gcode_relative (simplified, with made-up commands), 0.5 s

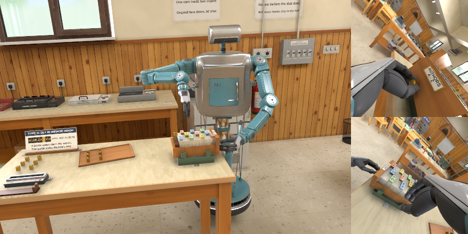R 474 -235 203, 0 2 -100, 100 5 1, 18, tips 15 30 124, 21 63 126, 4 63 125. L 580 -59 57, 18 -98 -1, -96 -18 20, 12, tips 22 -32 124, 24 -60 125, 7 -58 125. Base. Camera 1893 -160 631, -95 -10 -30, -9 100 -5

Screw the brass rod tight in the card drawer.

T1 G91 G1 X0.0 Y0.0 Z0.0 A0.0 B0.0 C0.0 S18.0
T2 G91 G1 X-0.3 Y0.6 Z0.5 A0.0 B0.0 C0.0 S15.1
T2 M100 (thumb) 3.9 29.0 11.0
T2 M100 (index) 2.6 -15.1 5.2
T2 M100 (middle) 0.3 -11.4 5.8
